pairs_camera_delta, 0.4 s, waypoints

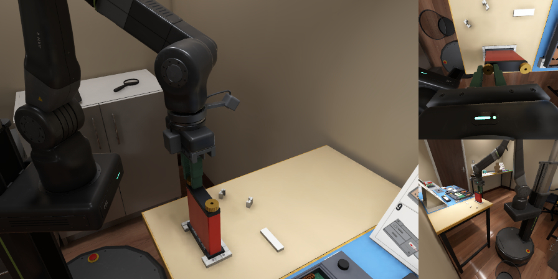R -33 75 597, 4 86 50, 50 42 -76, 24. Base. Camera 504, -4 -86 -51

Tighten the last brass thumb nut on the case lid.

position x=+1 y=+1 z=+1 rotation rx=+0.1 ry=+0.5 rz=+0.3 grip=+19 | base forward=+0 left=+0 turn_left=+0.0
